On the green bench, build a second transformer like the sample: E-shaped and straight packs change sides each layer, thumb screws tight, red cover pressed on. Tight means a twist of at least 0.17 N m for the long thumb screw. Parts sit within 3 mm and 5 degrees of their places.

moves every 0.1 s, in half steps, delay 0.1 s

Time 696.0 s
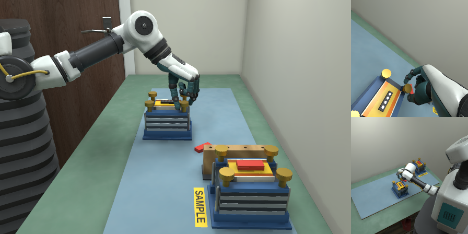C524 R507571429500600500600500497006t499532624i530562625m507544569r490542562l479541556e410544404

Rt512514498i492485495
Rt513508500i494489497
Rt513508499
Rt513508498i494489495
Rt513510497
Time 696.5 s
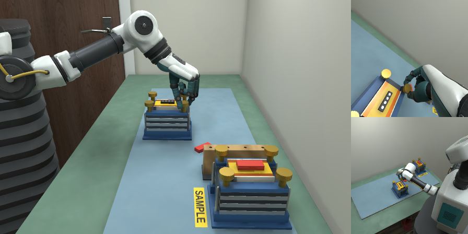C524 R507571429501600500600499497001t503536625i527560626m507544569r490542562l479541556e410544403

Rt513511496i494488494
Rt513512496i495487495
Rt513513495i495486495
Rt512515495i496486495
hold
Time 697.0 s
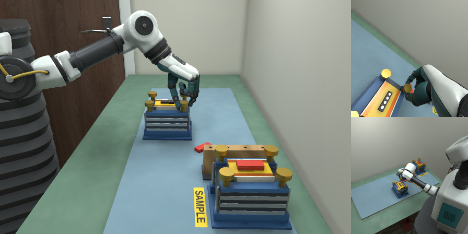C524 R507571429500600500600500497008t511530624i518563625m507544569r490542562l479541556e410544403

Rt502499500i498502500
Rt500496500i499505500
Ri501505500
Rt495498500i505502500
Rt489502500i511498500
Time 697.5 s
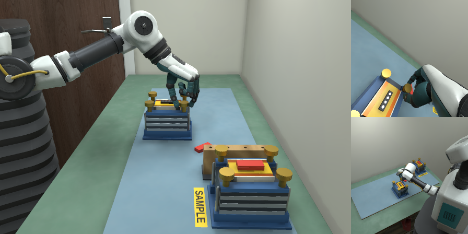C524 R507571429500600500600500497014t513527625i515567625m507544569r490542562l479541556e410544404

Rt485506500i513494500
Rt489508499i510492499
Rt497510499i503491499
Rt507513498i496488497
Rt512514498i493486496
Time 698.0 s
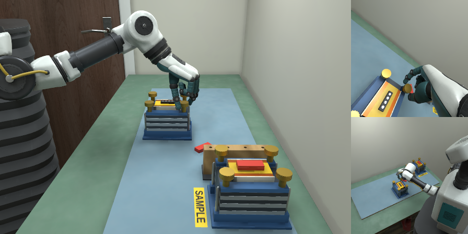C524 R507571429500600500600500497003t498534624i530560625m507544569r490542562l479541556e410544404

Rt513508499i493489496
hold
Rt513508499
Rt513509498i495489496
Rt513510497i494488495
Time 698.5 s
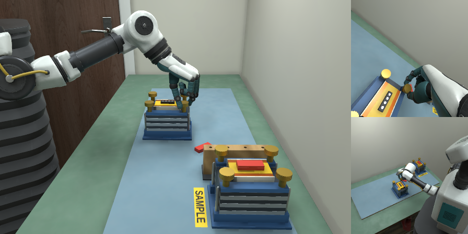C524 R507571429501600500600499497002t503535624i526560625m507544569r490542562l479541556e410544403

Rt513511496
Rt513513495i495487494
Rt512514495i496486495
Rt511515495
Rt505499500i497501500
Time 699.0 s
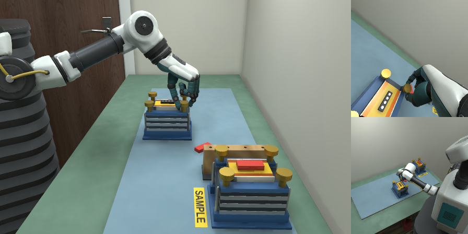C524 R507571429500600500600500497008t509531624i518563625m507544569r490542562l479541556e410544403

Rt502497500i499504500
R499498503t501495500i500505500
Rt498497500i503503500
Rt492500500i509500500
Rt487505500i513495500
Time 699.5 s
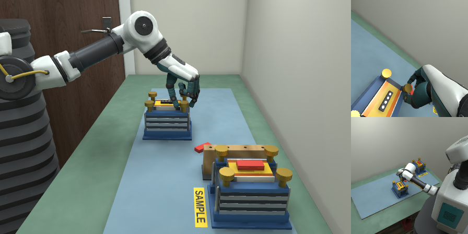C524 R507571429500600500600500497015t513526624i516568625m507544569r490542562l479541556e410544404

Rt487508500i513492500
Rt493509499i506492499
Rt503511499i498489498
Rt511514498i493486496
Rt512513498i493486495
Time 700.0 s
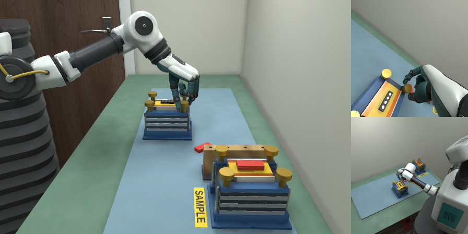C524 R507571429500600500600500497001t499535624i530559625m507544569r490542562l479541556e410544404

Rt511506499i494490496
hold
Rt511506499
Rt511508499i495489496
Rt511509498
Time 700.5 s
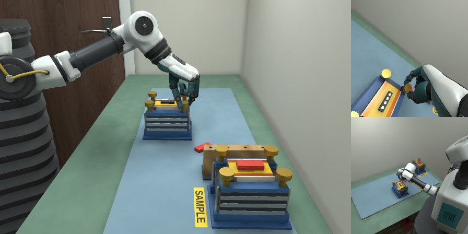C524 R507571429501600500600499497001t504536624i526559625m507544569r490542562l479541556e410544404

Rt512509498
Rt512510497i496488495
Ri496488495
Ri496488495
Rt500497500i500502499
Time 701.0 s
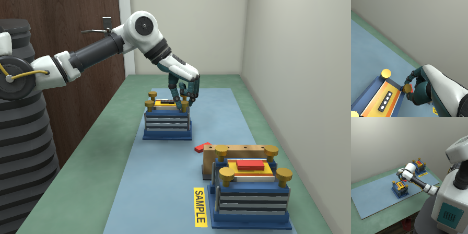C524 R507571429501600500600499497004t505534624i524561626m507544569r490542562l479541556e410544403

Rt498495500i502504499
Ri503503500
Rt497499500i504501500
Rt495502500i505498500
Rt494505500i505496500
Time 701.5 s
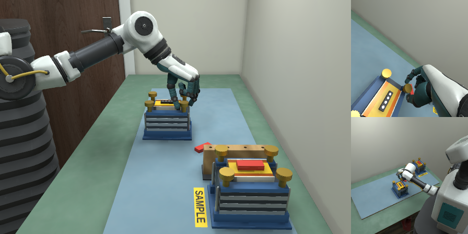C524 R507571429500600500600500497011t503529624i526565625m507544569r490542562l479541556e410544404

Rt497505500i503495500
Rt503508500i499492499
Rt509512499i494488497
Rt512514498i492486495
Rt513508499i494489496
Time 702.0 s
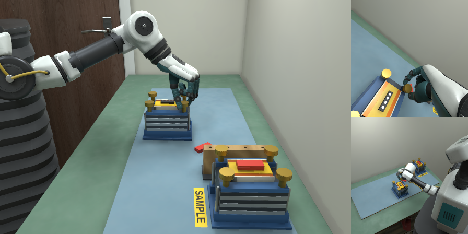C524 R507571429500600500600500497000t500537624i529558625m507544569r490542562l479541556e410544404

Ri495490497
hold
hold
Ri495489496
hold
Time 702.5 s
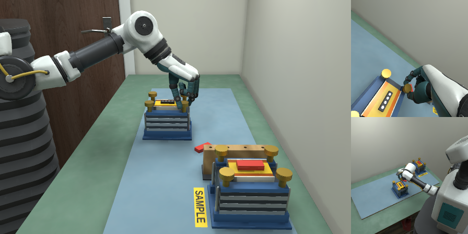C524 R507571429500600500600499497001t503535624i527559626m507544569r490542562l479541556e410544404

hold
Rt511510499i496489496
hold
Rt508512497i497488495
Rt502505499i500495498
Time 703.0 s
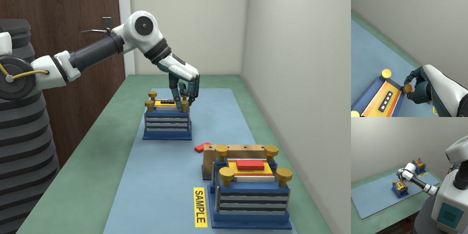C524 R507571429501600500600499497003t503534624i525560626m507544569r490542562l479541556e410544404

Rt497498499i503502499
Rt497495500i503503499
Rt501493500i499505500
Rt507493500i493506500
Rt512494500i489506500
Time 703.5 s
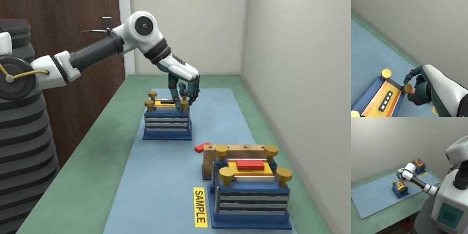C524 R507571429500600500600500497007t500532624i528563625m507544569r490542562l479541556e410544404

Rt501500500i499500500
Rt500500501i499500501m500500501
Rt505498501i496501501m499499505r500499503l500499501
Rt509497500i494502500r500498504l500500502
Rt507495500i495504500l500500502
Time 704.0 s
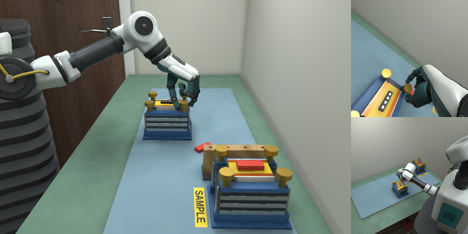C524 R507571429500600500600500497013t508527625i521567626m507544571r490541563l479541557e410544404

Ri498503500m500500501r500500502l500500501
Rl500499501
hold
hold
Rl500499501
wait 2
Rt500499500i499501500
Rt500495501i500507501m500500506
Rt500484502i502516502m499503522
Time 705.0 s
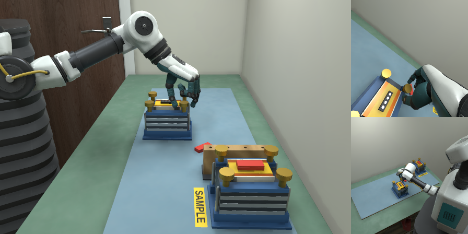C524 R507571429500600500600500497019t515523625i516571626m506543574r490540567l478539560e410544404

Rt500473500i505527500m498526543
Rt501471498i505527498m497557544
Rt501479497i506519497m501556529
Rm502543511
Ri503503499m503517500
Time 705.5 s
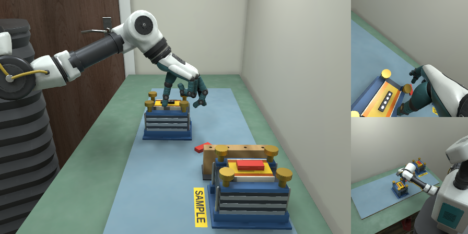C524 R507571429500600500600500497090t515491624i521603625m504590626r490540567l478539560e410544404

Rm501506499
R498492501t499507501i501491501m500493499
R498476501500498500500t499517501i500485501m500489499
R501458497500494500500i500486501m500488500
R509454490500480500500t500513500i500489500m500487500
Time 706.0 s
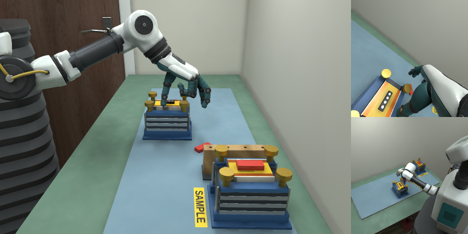C524 R507570429500600500600500497088t515495624i524597626m506599625r490540567l478539560e410544403

R518462479500464500500t500513500i500488500m500487500
R531474461500448500500t500515500i500489500m500488500
R539482450500438500500t500514500i500489500m500488500
R545490441501432502500t500510500i500489500m500488500
R545492441503432501500t500502500i500495500m500494500
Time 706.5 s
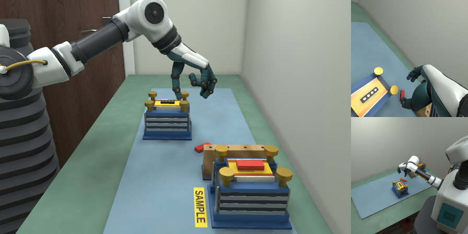C524 R513562422500600499595500530047t515517624i524579626m506580625r490540567l478539560e419537385

R545492441502434499500t500501500i500495500m500495500
R544490446502438499500m500499500r500500499
R537490455502446499500t501506499i500496499m500497499r500500498l501500498
R528492464502458499500t500502500m500499500r500500499l501500500
R514494480502476499500t501507499i499496499m500496499r500500498l500501498
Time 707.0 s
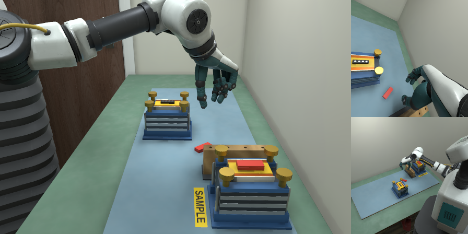C524 R523561408500600500567500575034t515522624i524571625m506572625r490540566l479539560e432521370

Rt500501500i500500501m500500501r500500501l500500501
Rt500498501i500502501
hold
hold
Rt500499500 B499504500
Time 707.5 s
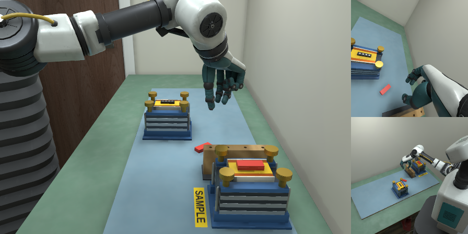C524 R525561406500600501558500581032t515523625i524570626m506571625r490540566l479539560e435518370

B497514500
B495528500
B493540500
B491549500
B491552500
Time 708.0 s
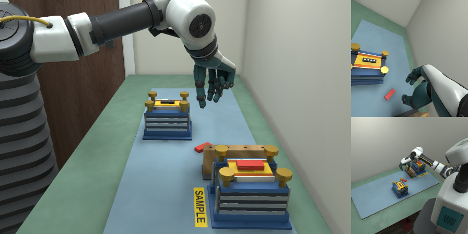C524 R519561413499600501558499581033t515522625i524570626m506571625r490540566l479539560e428519378

B491552500
B492545500
R505502492500500500500 B493536500
B496523500
B498511501
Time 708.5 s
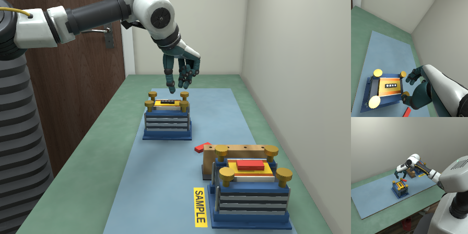C524 R502560435500600500558500581033t515522625i524571626m506571625r490540566l479539560e412518398

hold
hold
hold
hold
hold
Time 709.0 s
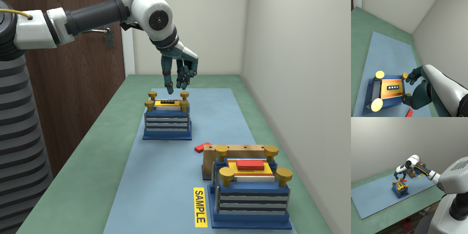C524 R502561435500600501558500581033t515522625i524571626m506571625r490540566l479539560e411518400

hold
hold
hold
hold
hold
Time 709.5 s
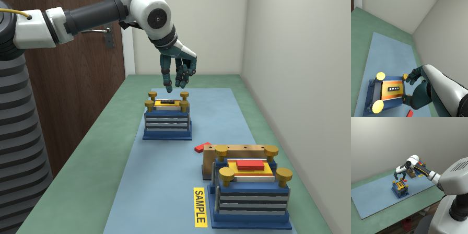C524 R501561436500600500558500581033t515522625i524571626m506571625r490540566l479539560e411518400

R504502494500488500500
R512508485500476500500
R519514476500464500500
R522516473498460501500
R519516476500466500500
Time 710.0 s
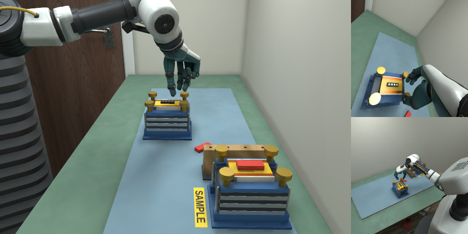C524 R504563433500600500543500590033t515522625i524571626m506571625r490540566l479539560e418515407

R514512484499474498500
R504506492499486498500
hold
hold
hold
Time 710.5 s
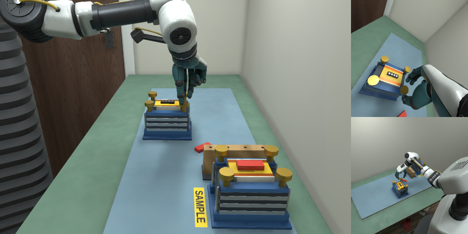C524 R507566430500600500529500596033t515522625i524571626m506571625r490540566l479539560e424512412

hold
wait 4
R494494500
hold
hold
hold
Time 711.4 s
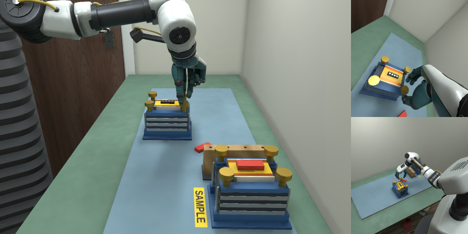C524 R507566430500600500529500596033t515522625i524571626m506571625r490540566l479539560e423512411

R496502499
R496510499
R496516499500498500500
R496518501
R496510501
